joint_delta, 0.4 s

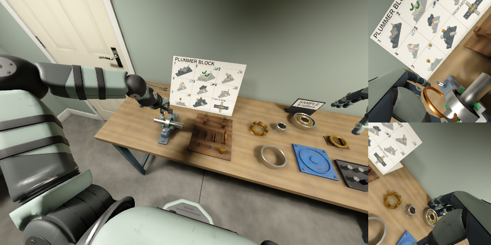R joints 169 58 47 102 80 -19 -52, 448 -356 344, 0 0 -100, 100 0 0, 81, tips 13 -10 103, 18 89 104, 3 90 105, -11 90 102. L joints 137 40 41 117 48 10 -22, 517 214 136, -1 -1 -100, -100 2 1, 45, tips 13 0 104, 13 -78 105, 5 -38 53, -8 -36 47. Torso joints 720. Base. Head 14 52. Camera 127 18 597, 60 15 -79, 25 -97 0

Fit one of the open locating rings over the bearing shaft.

R500500500501500500501500 L479527474501471533464485t500489501i500509501m500500500r500499500 B500500500
